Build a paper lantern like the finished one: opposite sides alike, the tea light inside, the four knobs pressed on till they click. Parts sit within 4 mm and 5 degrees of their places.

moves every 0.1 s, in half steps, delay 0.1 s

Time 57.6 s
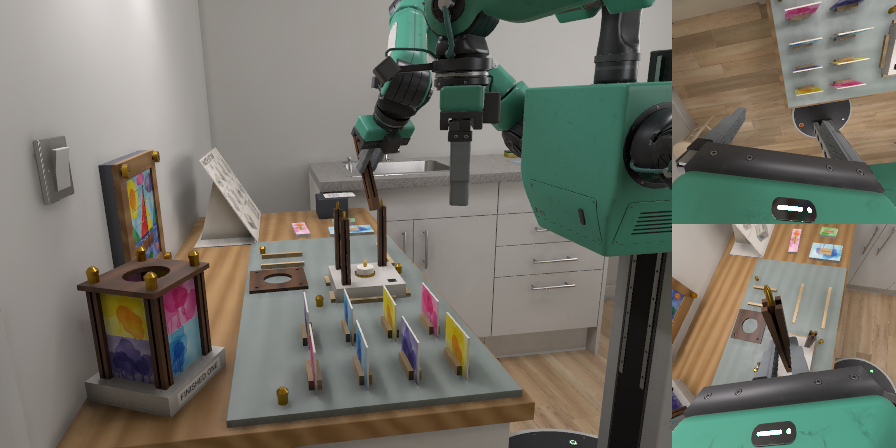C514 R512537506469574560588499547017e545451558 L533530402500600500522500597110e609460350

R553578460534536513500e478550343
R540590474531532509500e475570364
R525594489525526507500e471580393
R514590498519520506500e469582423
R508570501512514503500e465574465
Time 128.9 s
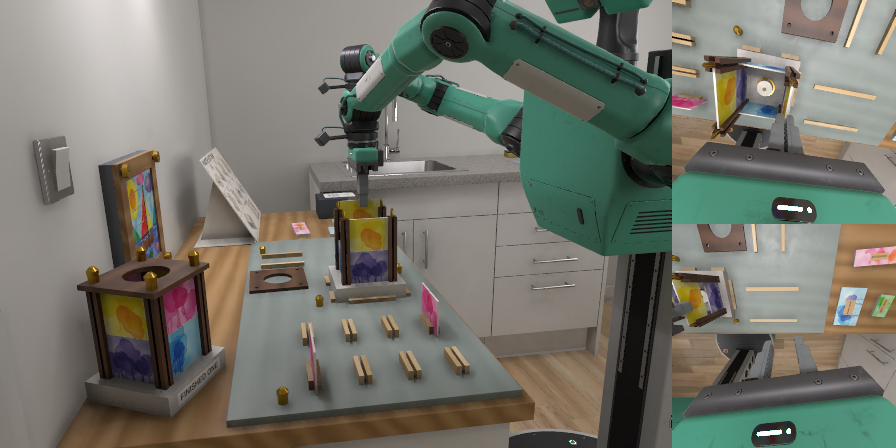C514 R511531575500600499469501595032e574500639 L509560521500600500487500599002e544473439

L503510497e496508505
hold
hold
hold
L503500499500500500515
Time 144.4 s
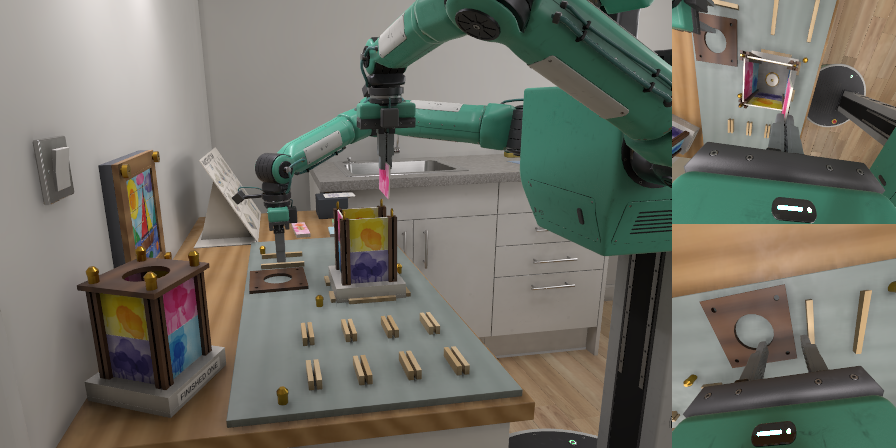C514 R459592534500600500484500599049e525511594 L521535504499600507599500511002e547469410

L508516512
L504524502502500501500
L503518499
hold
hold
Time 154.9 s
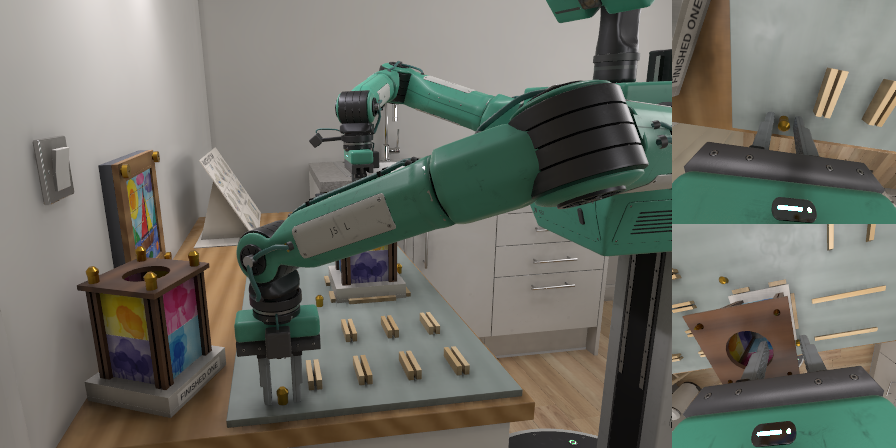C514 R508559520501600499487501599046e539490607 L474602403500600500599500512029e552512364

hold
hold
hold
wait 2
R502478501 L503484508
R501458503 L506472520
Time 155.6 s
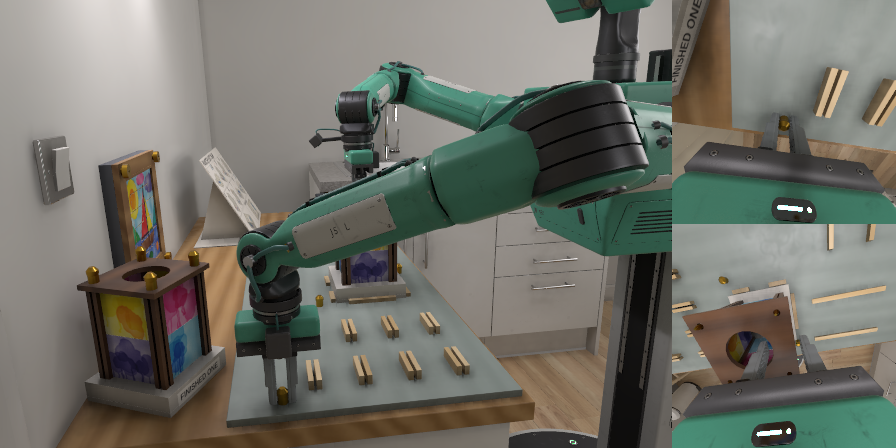C514 R508559520501600499487501599046e539490607 L474602402500600500599500512015e552512364

R491456511500504500500 L515460546
R477468522500506500500 L523454572e488472521
R455494541500508500500 L523448587e484466530
R437518557500508500484e506518516 L524448594e482468536
R428534564500508500500 L526450595e481470538
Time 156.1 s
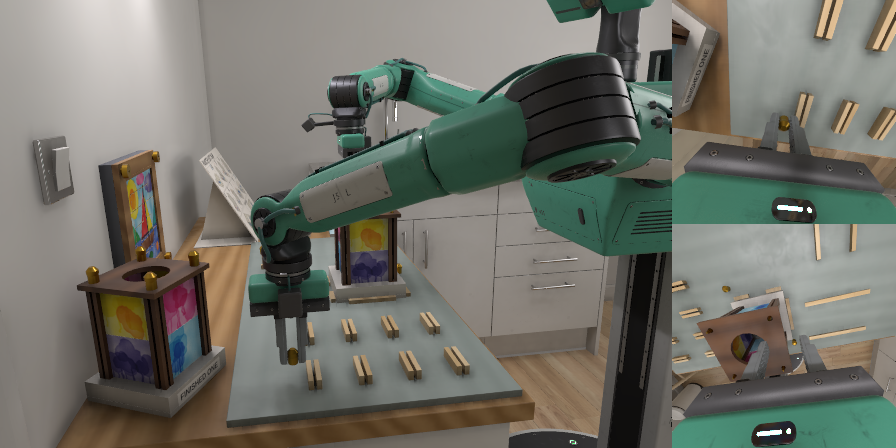C514 R502552525501600499491501600046e541489609 L477592416500600500599500512015e551505367

R428536564501508503500 L526448595e480472539
R431542561501508503500 L526448593e480470544
R431544561499508502500 L525448590
R431546561500508500500 L525448592
R429546560502508501500 L525450592e481474553
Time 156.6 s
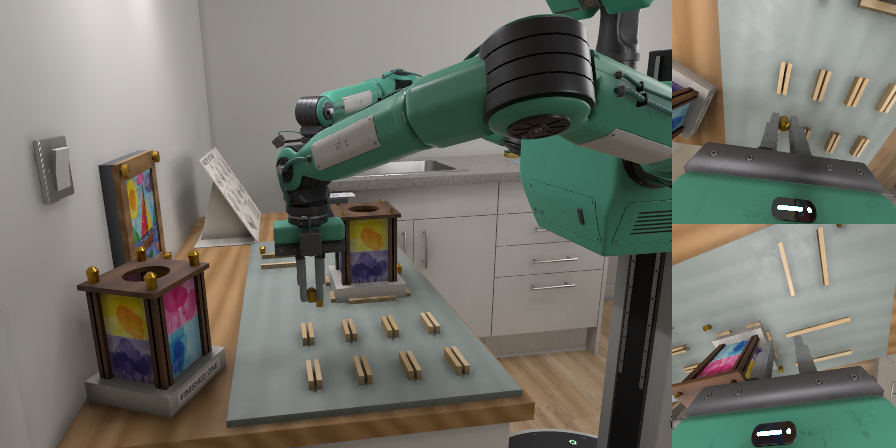C514 R482562542501600499498501600030e541496613 L484578442500600499599500512015e546496378

R430546559501508503500 L527450591e481472557
R433544558499508502500 L525448590e485472559
R433544558500508500500 L526448593e483478563
R431546557502508501500 L525450592e484478565
R431546557501506503500 L525452590e488476567
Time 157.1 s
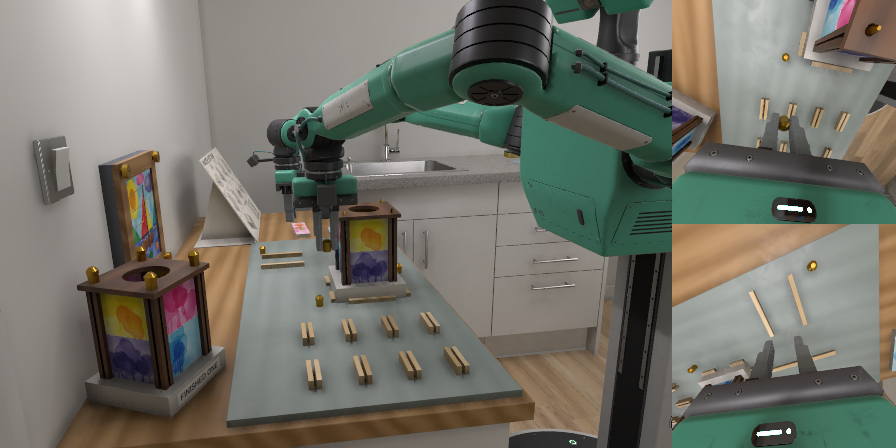C514 R463575558502600498506501600030e538504611 L490565467500600499599500512015e542487393

R433546556501506503500 L526452588e490480568
R439544554501508503500 L525454586e492482567
R445540545501506503500 L522460578
R459530532 L518472558
R477520516500502500500 L513486534
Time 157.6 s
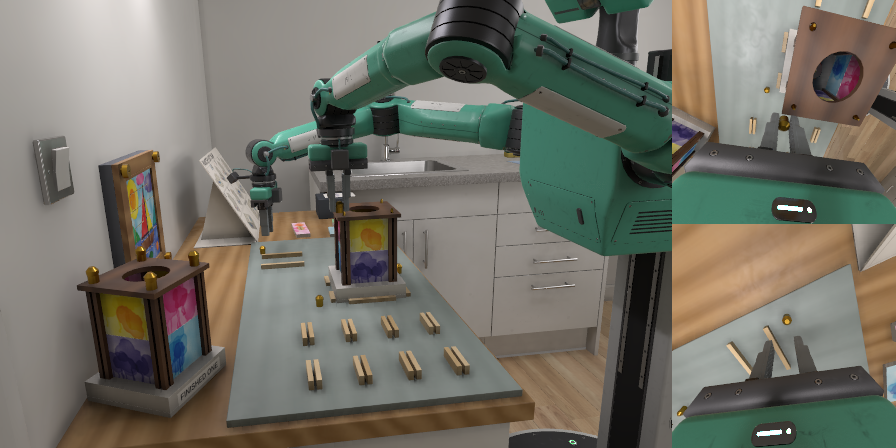C514 R445588574501600499512501599030e531512604 L496553491500600499599500512015e540481410

R491506505 L507494514
R499498497
hold
hold
hold
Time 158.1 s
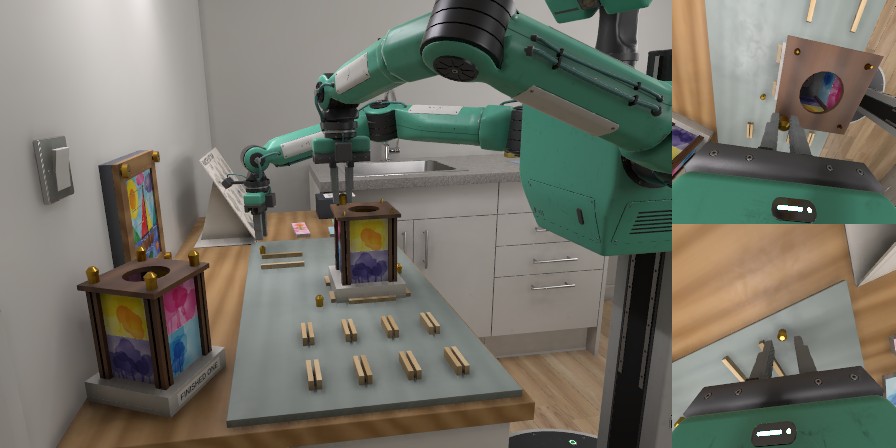C514 R441591576501600499513501599030e529515601 L498551496500600500599500512015e540481414

hold
R503496497 L503498497
L504498495
R503496497
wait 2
L503502493499500502500
L506504487
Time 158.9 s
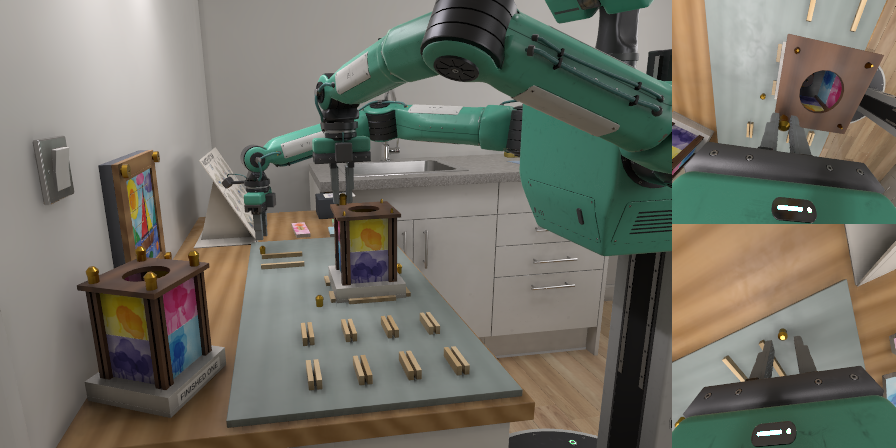C514 R441591576501600499513501599030e529515601 L498551496500600500599500512015e540481414

L506504487
L503506493
L503508499
L503510499
L503512499
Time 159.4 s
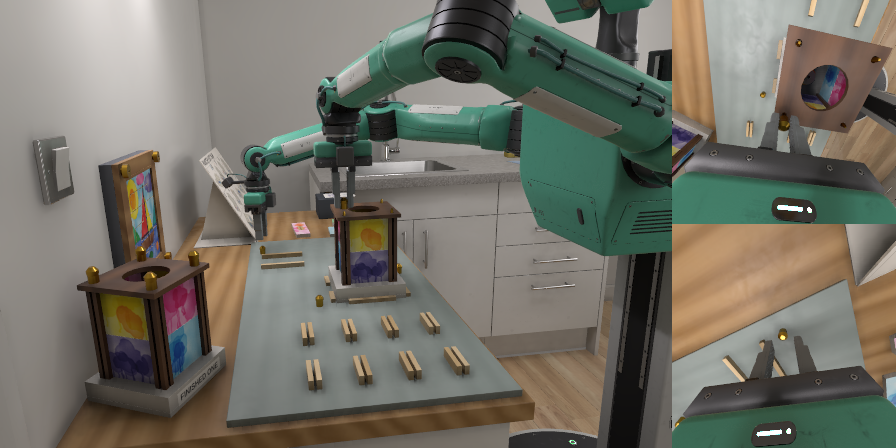C514 R441591576501600499513501599030e529515601 L498553494500600499599501512015e540481412

L503514497e497508503
L503510497e498504504
hold
hold
hold
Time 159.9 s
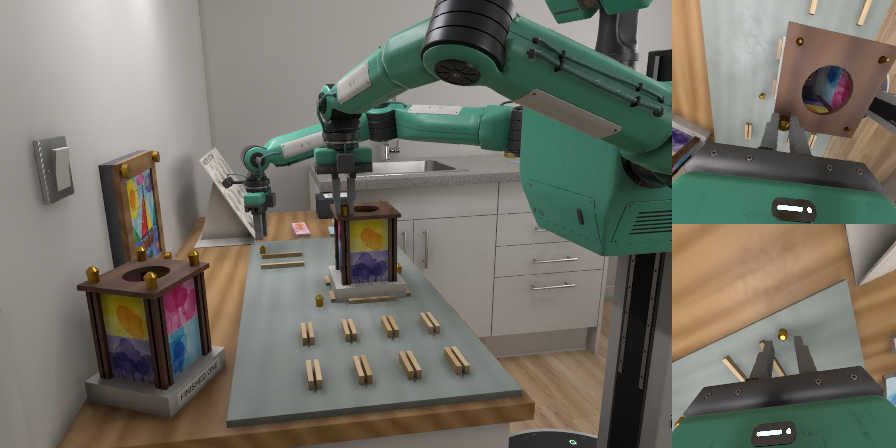C514 R441591576501600499513501599030e529515601 L498556494499600499599501512015e539482412

R502520496501500503500 L501500498502500501513
R501544494
R502548495
R502538496 L503498499
R503520499
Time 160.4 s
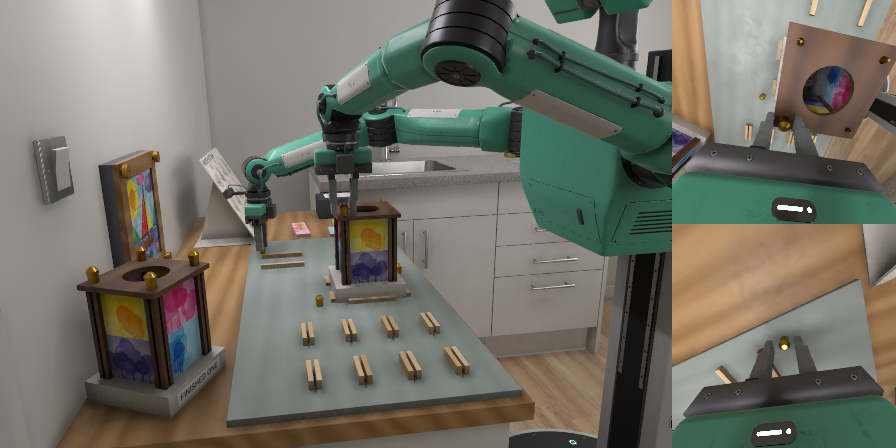C514 R441600575500600499513501599030e528519601 L498557494499600500599501512028e539482412

hold
hold
R503496499502500501470
hold
R501496498500500500500
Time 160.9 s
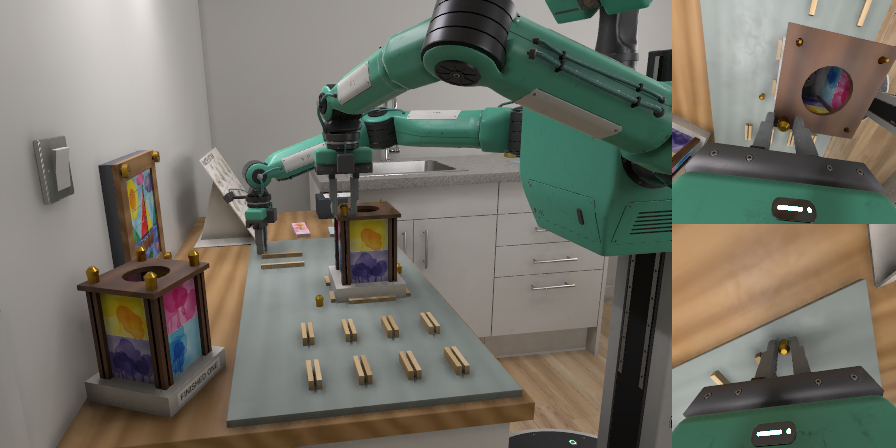C514 R441602576500600500513500599016e528520600 L498556494499600500599501512028e539482412

hold
hold
hold
R503478497 L503478497
R506460496 L502460496
R517452486 L498456495502504501500
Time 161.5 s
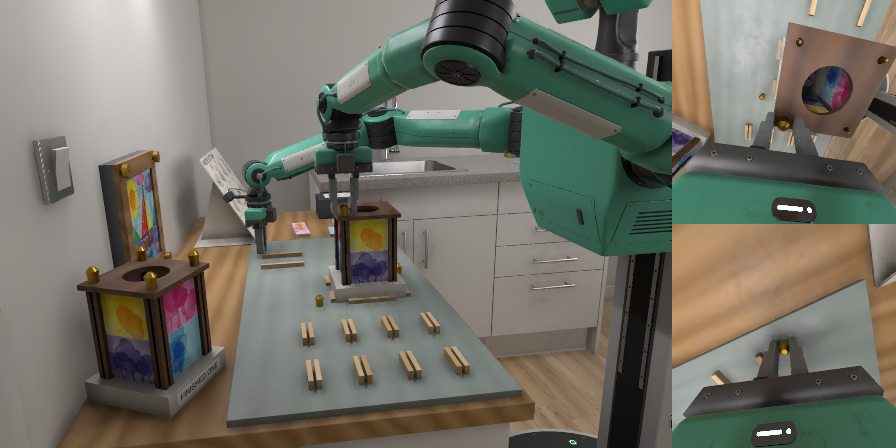C514 R441600576500600499513501599016e528520600 L498555494499600500599501512028e540481412

R531452470e509468510 L490464489504512500500
R544446452 L468484473509520500500
R555440437 L449508457513526499500e492536464
R561440431 L446536454515530500500
R564442430 L454558462515530500500
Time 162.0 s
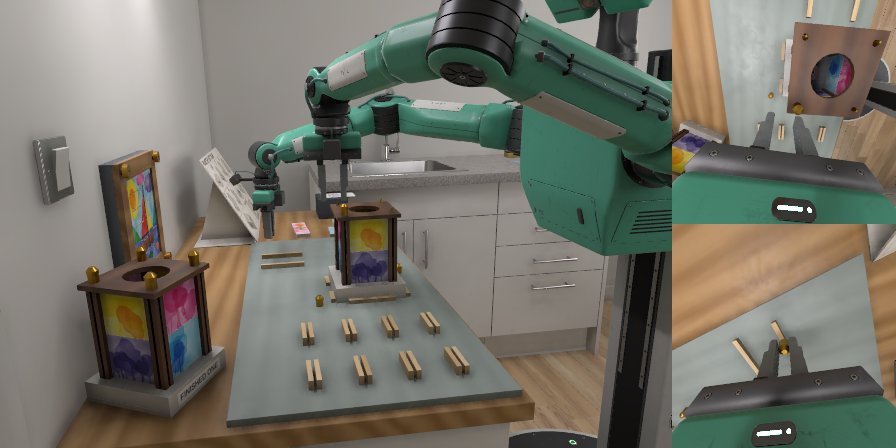C514 R450587566499600500513501599016e532510606 L491549489500600506600500498028e540483406

R566442431 L468580473513528499500
R566442431e509464500 L481592483512526499500e481574485
R565444428 L491598490510524498500e486566492
R565444428500500500500 L498596495510522498500
R565444428 L501590498510518498500
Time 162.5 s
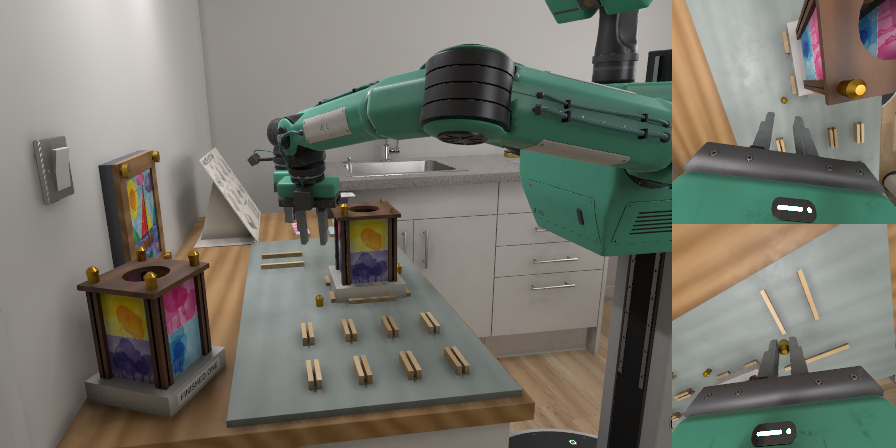C514 R467572548499600500513501599016e536500608 L483571483505598518596500473028e536501399

R565444428 L503580499507514499500
R566444426 L503558499504510500500e492542507
R565446428 L502534501e497520507
R562450434500502500500e493464471 L504514502500502500500
R556456439
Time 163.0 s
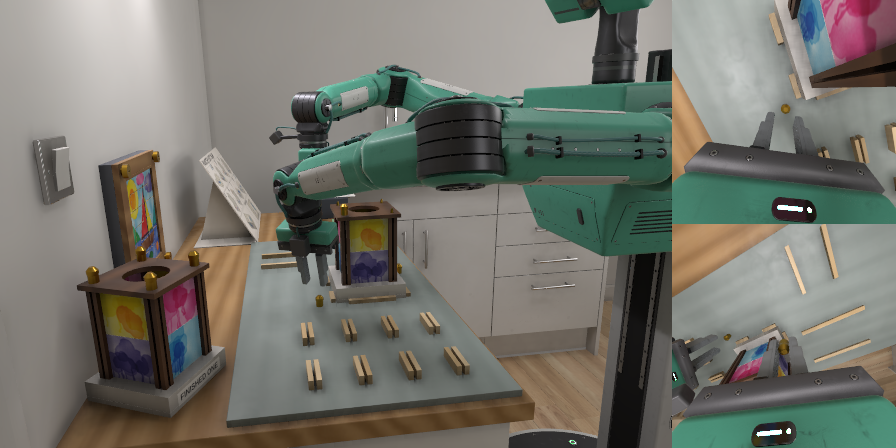C514 R484557529499600500513500599016e537491605 L482590483509597522592500462028e534514399

R543470453
R529486469
R513492486
hold
hold
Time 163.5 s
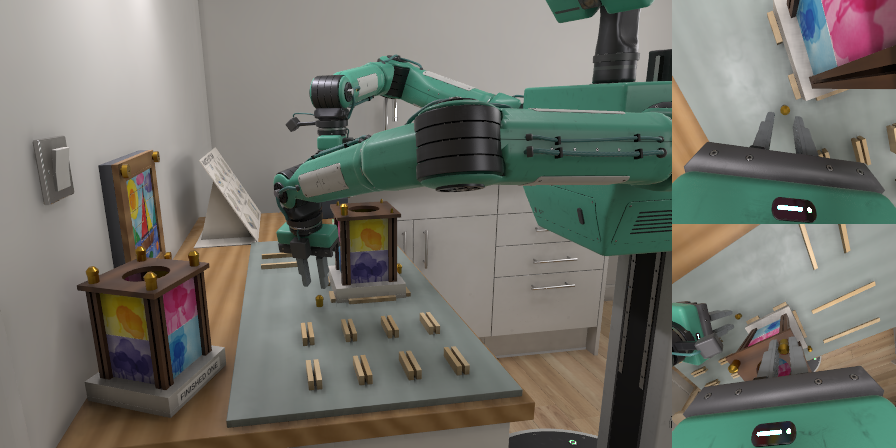C514 R493551518499600500514500599016e536486601 L483590483509597522592500461028e534514399

R503498499
hold
R512500499
R518504499
R513506499
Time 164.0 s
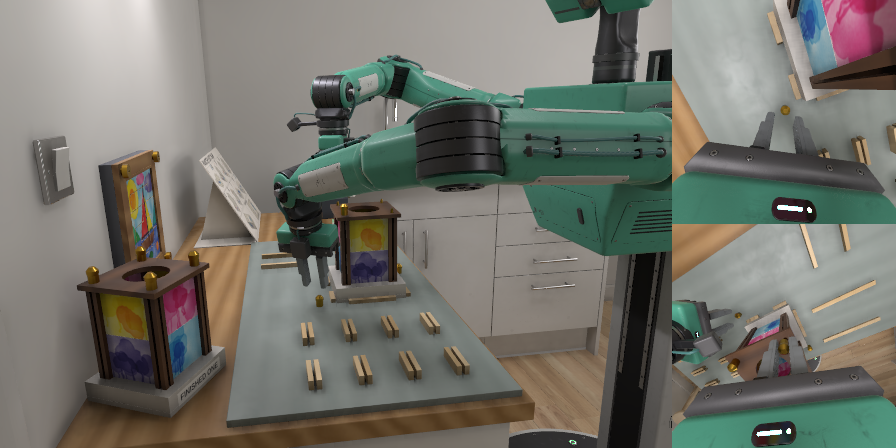C514 R495551518499600500514500599016e536486601 L483590483509597522592500461028e534514399

R506506501
R502508501501500498500
R501510498
R501514498
R503516499
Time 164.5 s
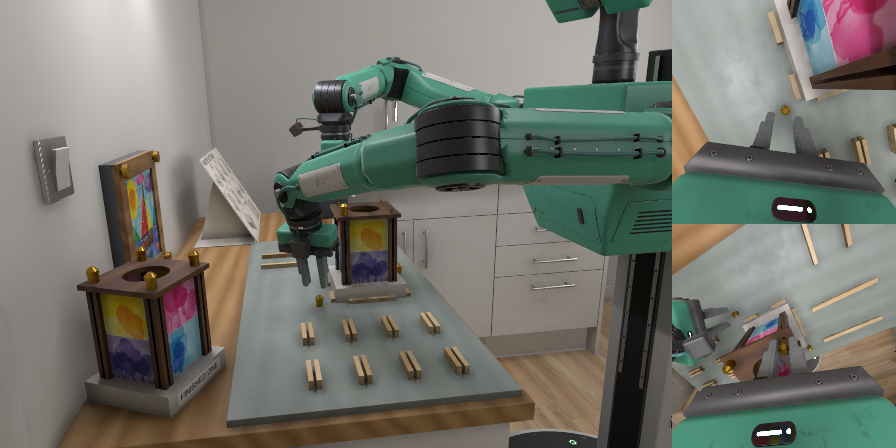C514 R495554518500600500514500599016e536487601 L483590483509597522592500461028e534514399

hold
hold
hold
R503498499500500500513 L505522502
L509544509502500501500
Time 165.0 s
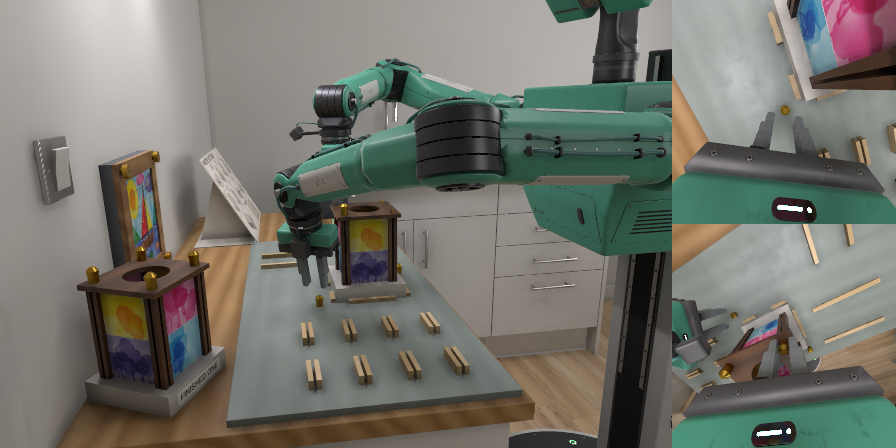C514 R495556519500600500514500599016e535488601 L483591483509597522592500461028e534514399

L510550511
L507538508
L505520502
R503498497 L504506500
hold
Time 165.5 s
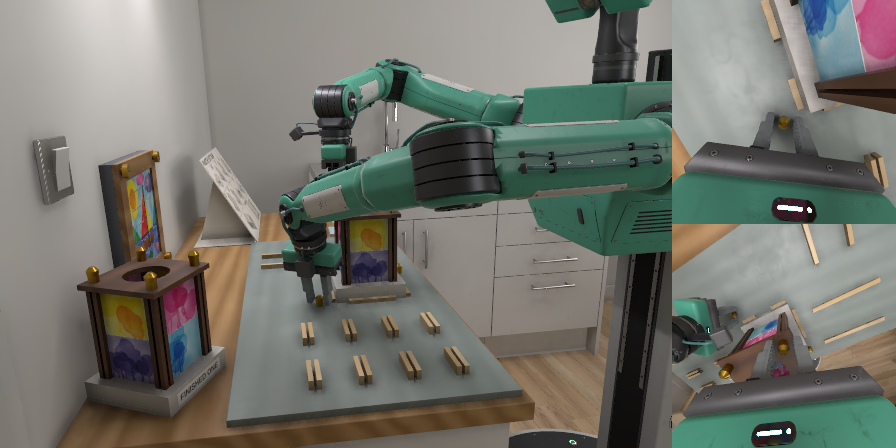C514 R495556519500600500514500599029e536488602 L484601485509597523592501461028e533521401

L501498498500500500472
hold
hold
L503498499
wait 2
R503480499 L508484493500498500500
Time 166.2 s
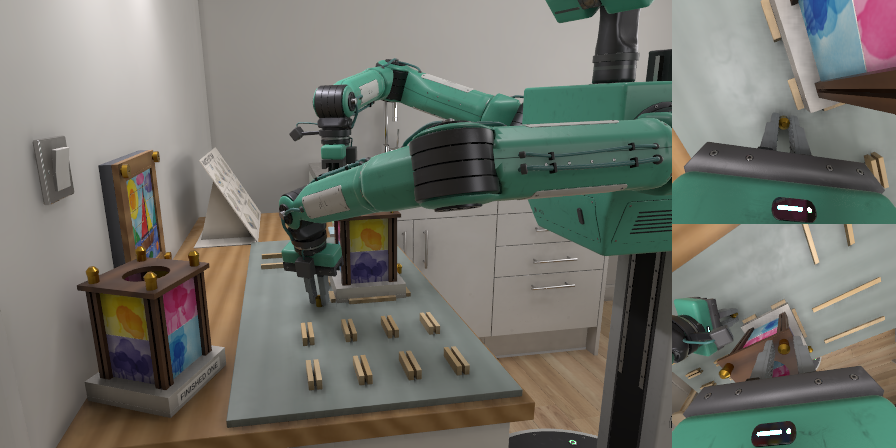C514 R495556518500600500514500599029e535488601 L484601485509597523592501461016e533521401

R503460499499498502500e506482496 L516468483500496500500
R508454501501492503500 L536452468500492500500e516460455
R520458505501486503500 L556444457500488500500
R540464513500478504500 L567436453500486500500
R562472523501470507500 L570432457501484498500
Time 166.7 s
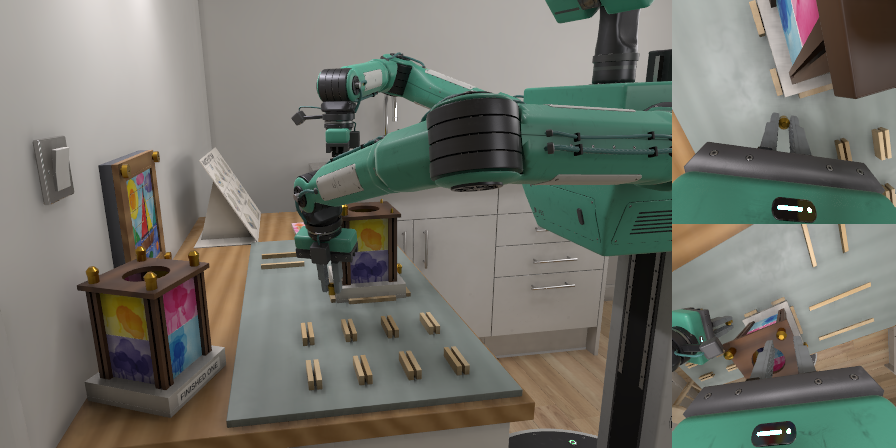C514 R497548519499600500508500600029e538484603 L491592479507597523594501467016e536513392

R575478529500466509500 L570426466501482498500e538446440
R578482531499466508500 L571422475501480498500e537442451
R575490529499466508500 L568420491501480498500e533444466
R570500525499466508500 L564418509500480500500
R563516521498464505500 L554418531498480499500
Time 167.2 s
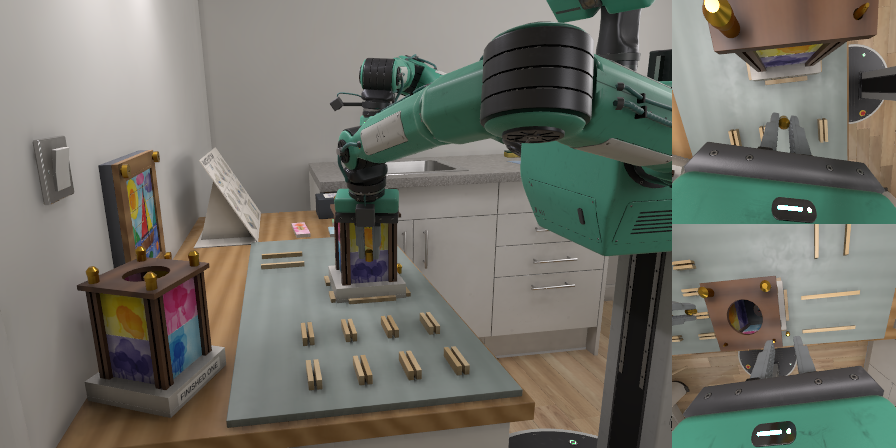C514 R517543527490599497475500597029e549485616 L511570472503597525599501485016e547498376

R555534520498464505500e529526537 L543420550501480498500
R544554515498466505500 L533428569501482498500e493448550
R537568510497466507500 L526434579500484500500e488448565
R529582509497466507500 L520440579500484500500e489454569
R522592505495466506500 L518450574500486500500e490462566
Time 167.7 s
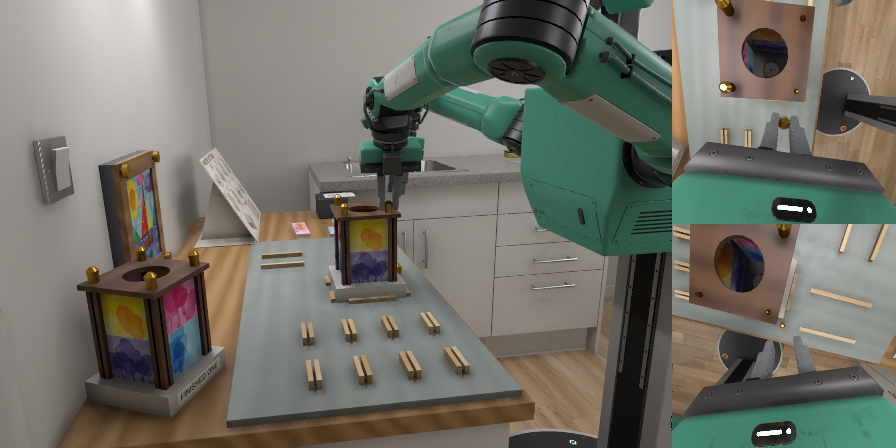C514 R529556531485598491445500583029e556493626 L520551488499597524600500503016e547483385

R515598500496468505500 L515472555502488501500
R510600498496470505500 L509494533502490501500
R506594496496474505500 L505512513
R503584497496478505500e497538503 L504522502500496500500
R502560496498486504500 L503516497
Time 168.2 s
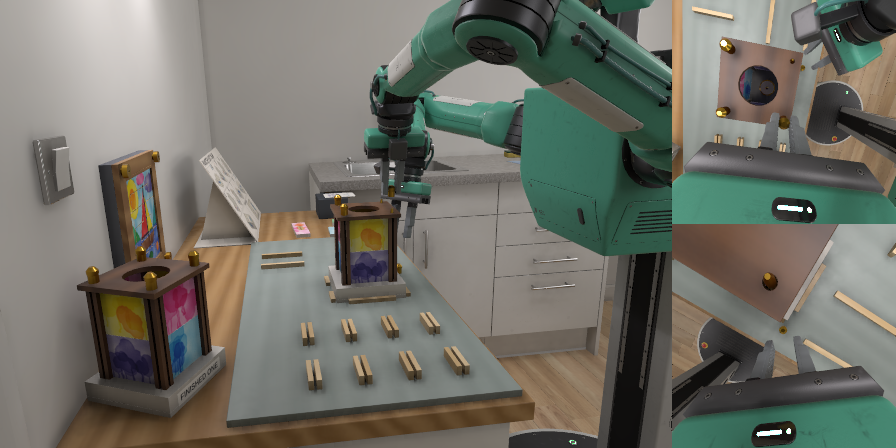C514 R532583532484597482424500565029e557508630 L523548500497597525599500512016e546477397

R502536496499492502500
R502516496
L503500499
hold
hold
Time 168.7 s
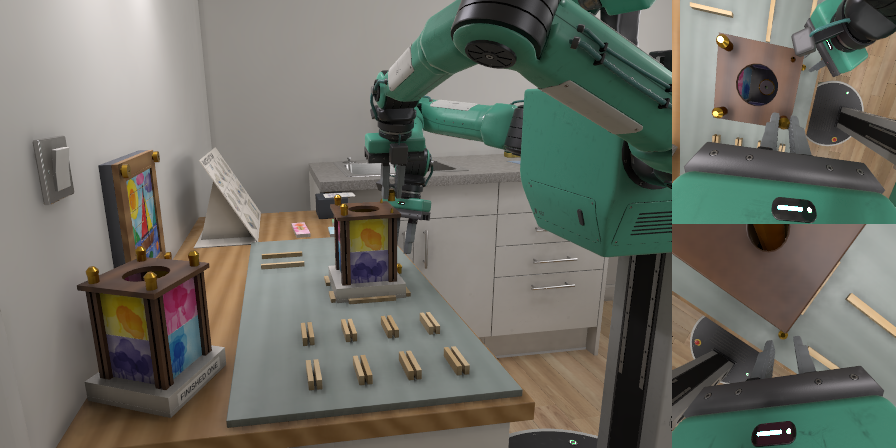C514 R532590531484597480420499561029e555512630 L523549499496597524599500512016e545478397

L501502492
L503506488
L502508490
L502510496
L503510499
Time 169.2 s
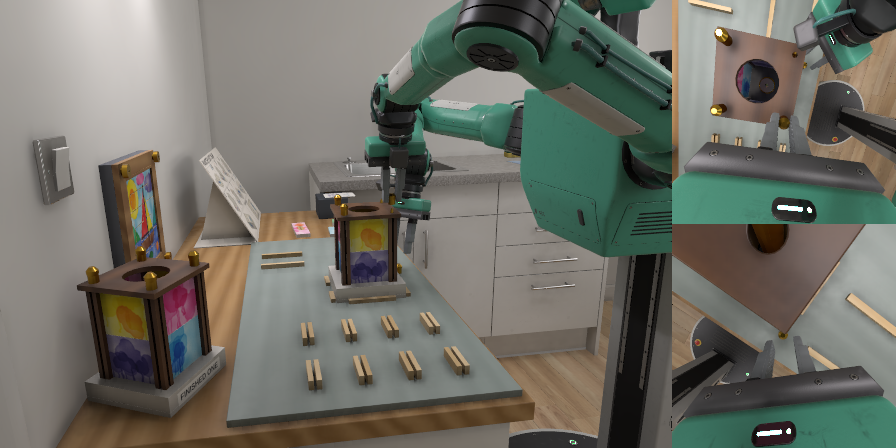C514 R532590531484597481421499561029e555512630 L523551498496597524599500512016e545479396

L503510499
L501512498e496504500
L503514497e495504502
L503510497e497504501
Le498504499
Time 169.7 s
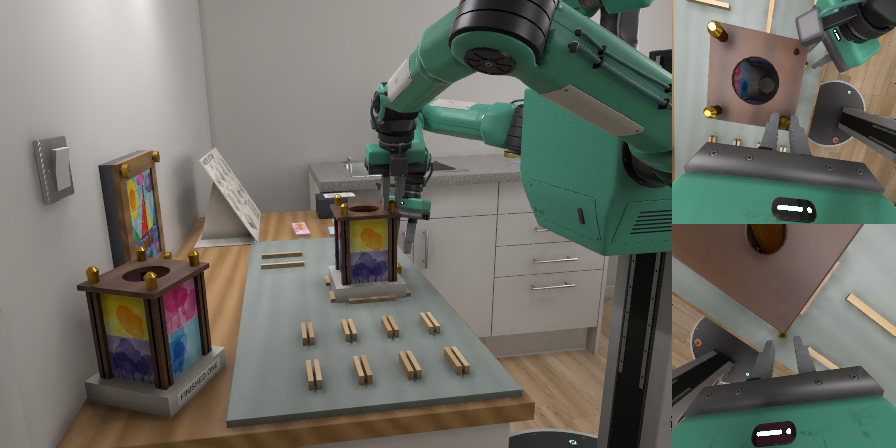C514 R532590531484597480421499561029e555511630 L523555498497597524599500512016e544480396

hold
hold
R498524495 L503500499500500500513
R496548489501500498500
R495550487 L501500498
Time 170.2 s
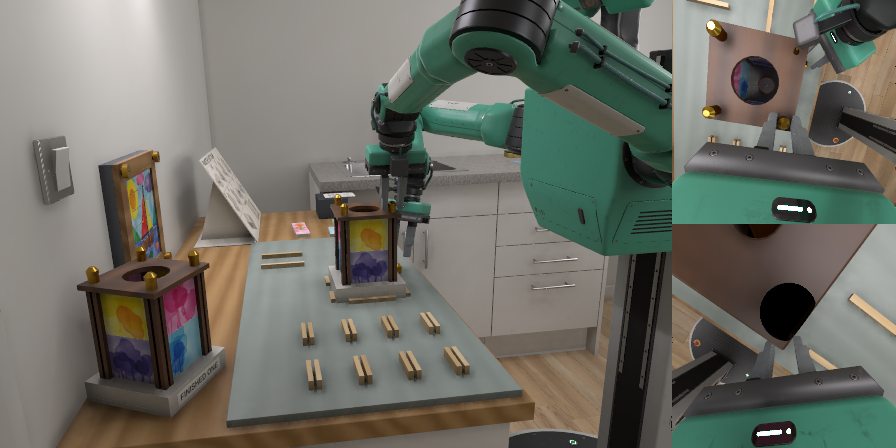C514 R531592531484597480421499561029e554512629 L523555498496597524599501512021e544480396

R497538488
R501522494
hold
R503498499
R501496498500500500471
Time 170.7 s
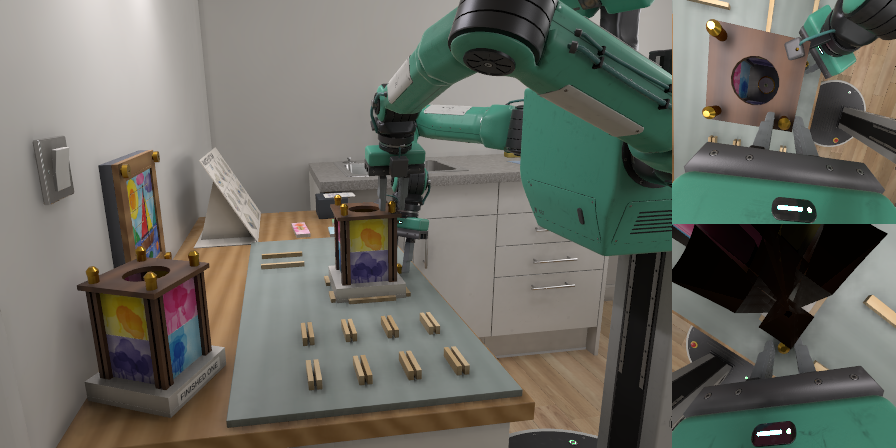C514 R530601529485597481421500561029e550516626 L523555498496597524599500512029e544480396

hold
hold
hold
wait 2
R504478502 L503484499
R502458505 L502470495
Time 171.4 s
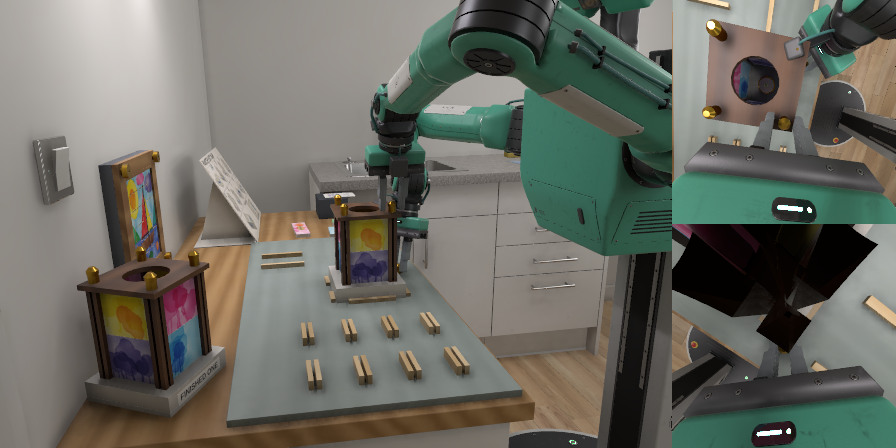C514 R530600529486597481421500561016e550516626 L523555498497597524599500512029e544480396

R484442517 L505472474498500499500
R461436529 L508482449494500499500e518490464
R443432540 L511490422490500498500e527490451
R435428548 L513494403487500499500e535492437
R434422545 L512496394487500499500e538498429
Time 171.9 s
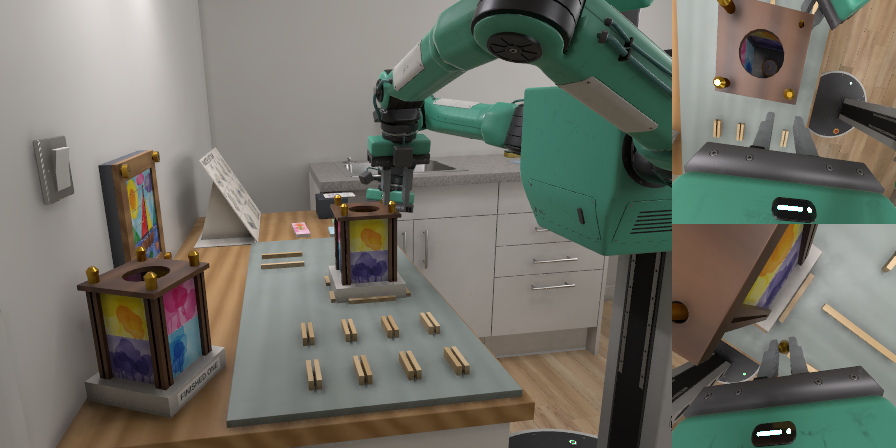C514 R523586536485597481421500561016e558511632 L524550488497598520599500512029e549477389

R439416534 L514496390486502498500e542500431
R457408507e495466491 L514496390486500498500e545500435
R480402476e479456478 L513496392486500498500e546502437
R507406446e467450466 L513496396486500498500e543504443
R527420429e460450458 L511496406486500498500e540506450
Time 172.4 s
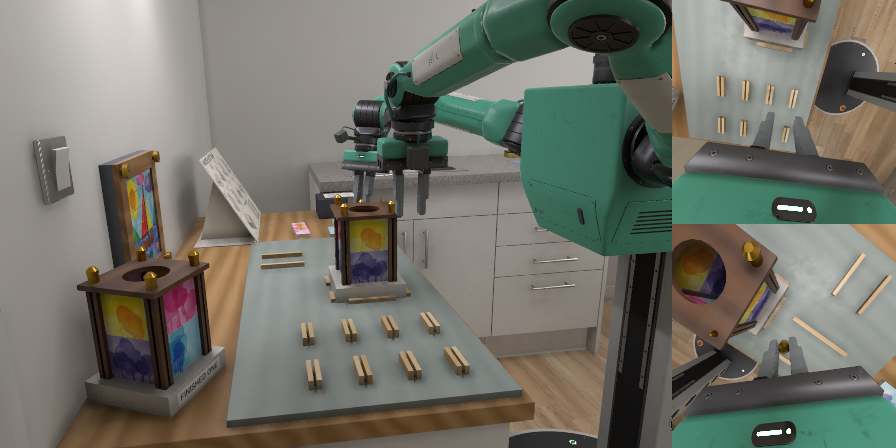C514 R509560539485597481421500561016e561503633 L527549457499600507599500512029e561476369

R537430422e458448453 L508496433e530504467
R538440425e460452452 L505498459494500499500e518504480
R531462441e470464460 L505498480
R522488461
R513512482
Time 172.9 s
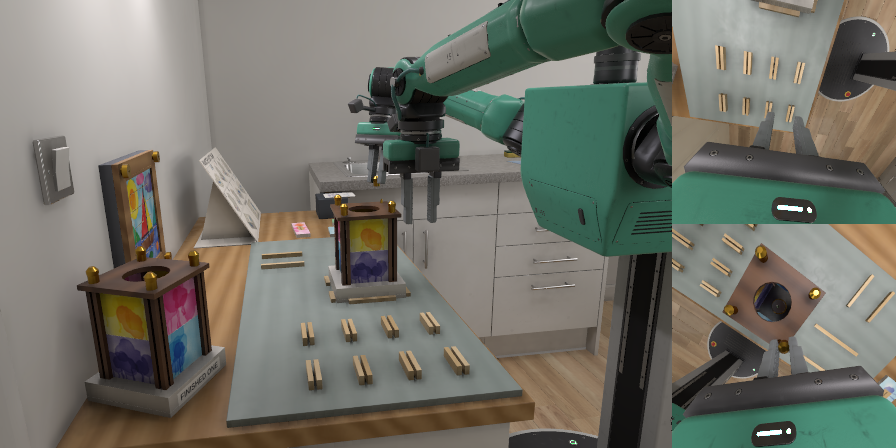C514 R518546521485597481421500561016e552490621 L528549443500600501599500512029e568478361

R505524494
R503518499
R502506501
hold
hold
hold
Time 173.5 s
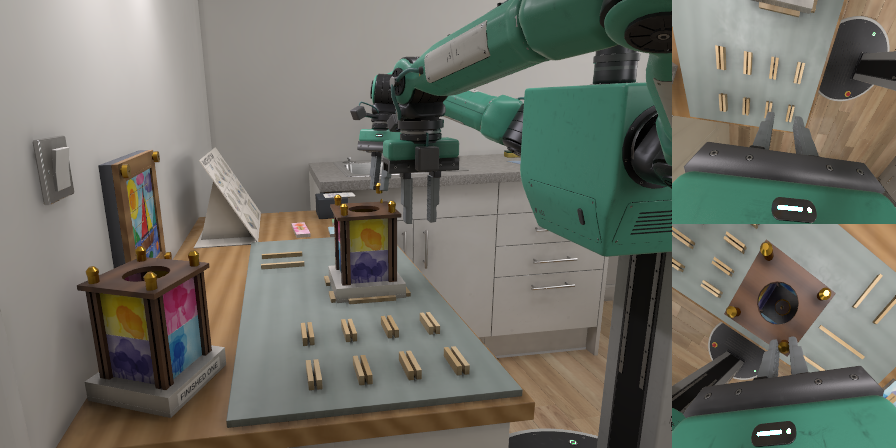C514 R519550520485597481421500561016e550491620 L528549443500600500599500512029e569477361

hold
R502500501 L502498501
hold
hold
R502498501 L502500501
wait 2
R507502503
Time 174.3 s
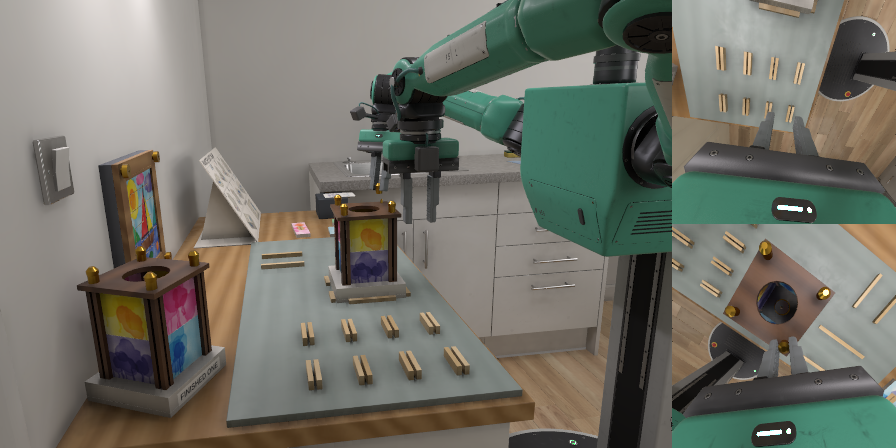C514 R518550520485597481421500561016e550491620 L528549444500600500599500512029e568477361

R512504508
R510508507
R505510502
R502510501
R501510498
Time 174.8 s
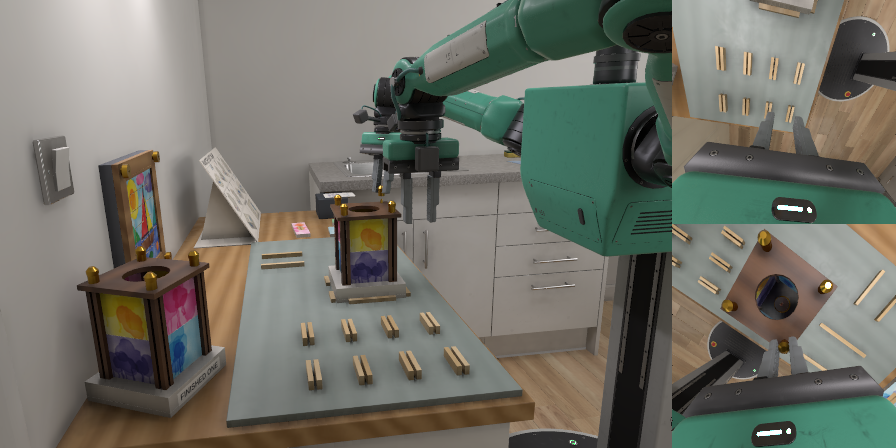C514 R520552521485597481421500561016e551492621 L528549444500600500599500512029e568477361

R503512499 L503498499
R503514499
R503510499
hold
hold
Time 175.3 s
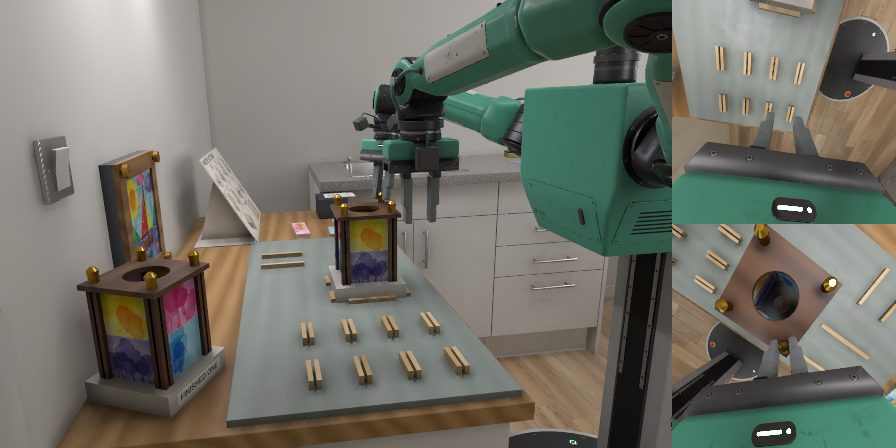C514 R520555521485597481421500561016e550494621 L528549444500600500599500512029e568477361

R502500501501500498513
hold
hold
hold
R503490499
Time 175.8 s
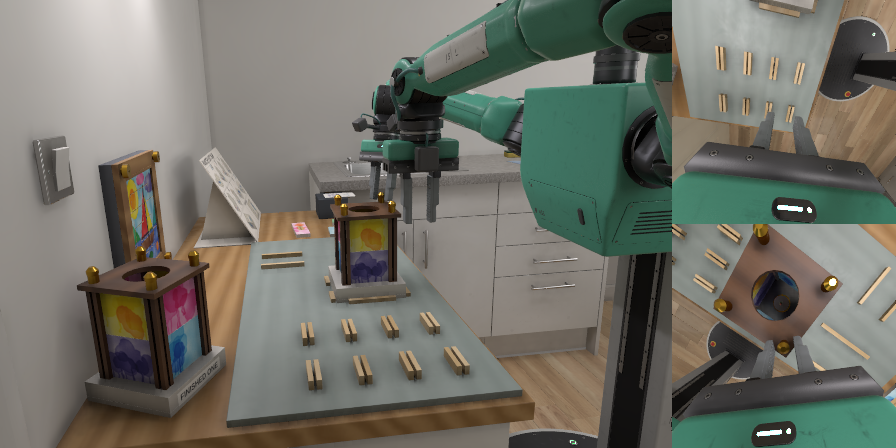C514 R520556521486597481421501561029e550494621 L528549444500600500599500512029e568477361

R503474499e504486500
R503468499503500497500e500478491
R503476499510500491500
R503486499516500488500
R502490501523500484500
